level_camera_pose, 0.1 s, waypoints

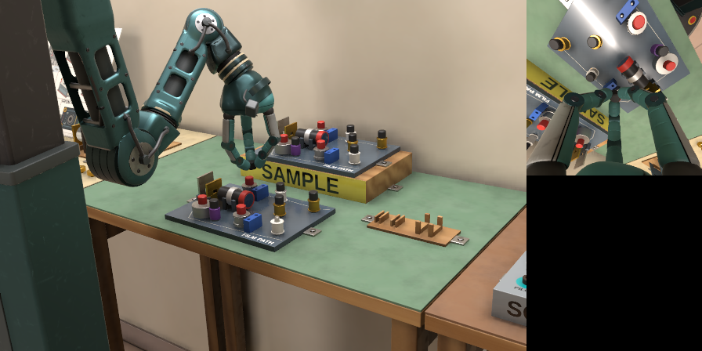R -43 388 1135, 3 100 1, -92 2 38, 11, tips 0 -12 152, 13 8 152, -12 7 152. Base. Camera 480, -2 35 94, 100 6 0
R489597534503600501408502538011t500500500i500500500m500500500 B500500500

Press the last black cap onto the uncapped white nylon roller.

R494597521502600500414502551000t500506498i493496497m508495496
